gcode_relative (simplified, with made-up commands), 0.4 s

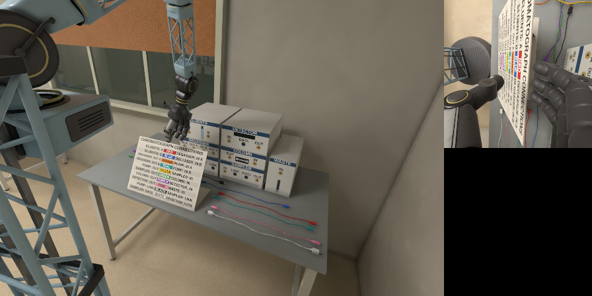R 631 -104 318, -4 27 -96, 97 -23 -10, 48, tips 0 -37 176, 30 34 178, 0 34 178, -30 34 178. Base. Camera -340 -492 774, 88 13 -45, 16 -99 4

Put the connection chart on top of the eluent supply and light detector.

G91 G1 X1.6 Y2.4 Z-0.9 A0.4 B0.1 C-0.1 S47.7
